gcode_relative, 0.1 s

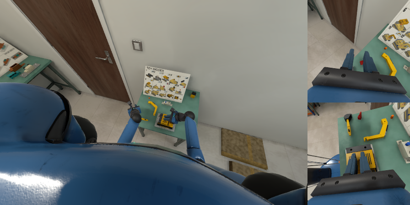R 429 7 100, 3 70 -72, 100 -3 1, 13. L 442 298 137, 63 44 -64, 57 -82 0, 30. Base. Camera 94 18 933, 48 13 -87, 27 -96 0

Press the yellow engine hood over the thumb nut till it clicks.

T1 G91 G1 X0.0 Y0.0 Z-2.0
